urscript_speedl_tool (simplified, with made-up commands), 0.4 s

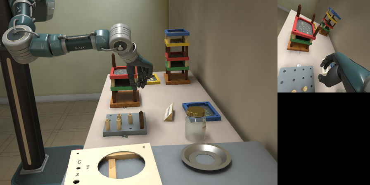R -18 317 974, 0 100 3, 56 -2 83, 23, tips 15 28 124, 24 66 126, 6 66 125, -10 40 66, -21 39 60. Base. Camera 469, -1 33 94, 100 4 0

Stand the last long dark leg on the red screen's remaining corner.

speedl(in_tool([-0.103, -0.124, 0.088, 0.02, -0.01, 0.36]), a=5)
rq_move(192)
set_thumb([0.000, 0.000, 0.000])
set_index([0.000, 0.000, 0.000])
set_middle([0.000, 0.000, 0.000])
set_ring([0.000, 0.000, 0.000])
set_little([0.000, 0.000, 0.000])
set_base([0.000, 0.000, 0.000])
